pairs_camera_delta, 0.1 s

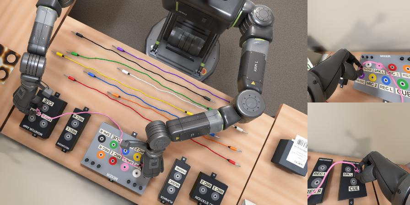R -450 28 1001, 6 39 92, -75 62 -21, 2, tips 15 35 124, 16 58 125, 7 45 64, -10 42 57, -22 41 52. L -42 236 980, -26 15 95, -11 -99 13, 1, tips 15 -35 124, 16 -57 125, 7 -45 63, -10 -43 56, -22 -42 51. Base. Camera 1150, 1 -11 -99

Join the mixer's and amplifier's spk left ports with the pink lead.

R: position x=-9 y=+26 z=+2 rotation rx=-11.5 ry=+13.1 rz=+4.5 grip=-2 thumb thumb_x=+1 thumb_y=+6 thumb_z=-2 index index_x=+1 index_y=-6 index_z=-2 middle middle_x=+0 middle_y=+0 middle_z=+0 ring ring_x=+0 ring_y=+0 ring_z=-1 little little_x=+0 little_y=+0 little_z=+0 | L: position x=-41 y=+11 z=+4 rotation rx=-1.0 ry=-16.9 rz=+0.8 grip=-1 thumb thumb_x=+1 thumb_y=-13 thumb_z=-5 index index_x=+2 index_y=+14 index_z=-5 ring ring_x=+0 ring_y=+0 ring_z=+0 little little_x=+0 little_y=+0 little_z=-1 | base forward=+0 left=+0 turn_left=+0.0
